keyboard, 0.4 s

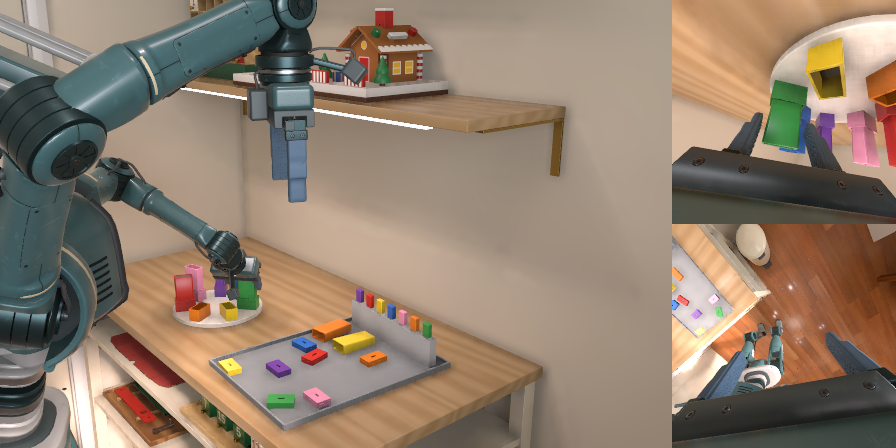R -61 197 855, 0 100 0, 24 0 -97, 110. L -234 653 1674, 13 70 70, -98 0 18, 58. Base. Camera 737, 0 28 96, 100 1 0

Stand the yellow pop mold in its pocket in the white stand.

L> r27
